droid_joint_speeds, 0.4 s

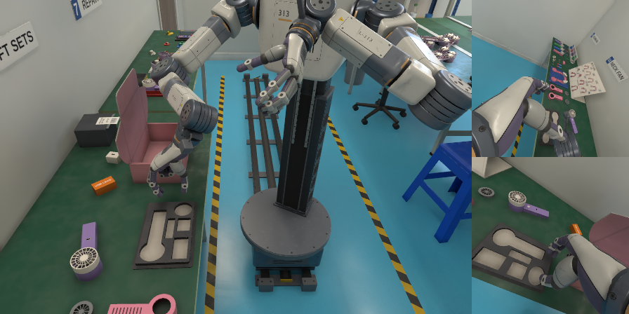R joints 58 21 -66 83 28 -103 114, 622 -132 89, 6 16 -99, 47 -88 -11, 48, tips 15 16 125, 24 79 126, 6 78 125, -10 40 66, -22 39 60. L joints 75 34 -59 130 34 -100 150, 545 57 401, 58 -67 -47, -65 -73 23, 96, tips 15 12 123, 21 -106 124, 4 -106 125, -13 -107 122, -28 -104 102. Torso joints 732. Camera 1087 327 671, -70 -39 -60, -49 87 0

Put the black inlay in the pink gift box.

[0.21, -0.52, -0.20, -0.96, -0.16, 0.23, -0.37, 0.50, 0.000, 0.000, 0.000, 0.000, 0.000, 0.000, 0.000, 0.000, 0.000, 0.000, 0.000, 0.000, 0.000, 0.000, 0.000, 0.01, -0.01, 0.00, 0.00, 0.00, -0.01, 0.00, 0.00, 0.000, 0.000, 0.000, 0.000, 0.000, 0.000, 0.000, 0.000, 0.000, 0.000, 0.000, 0.000, 0.000, 0.000, 0.000, 0.000]
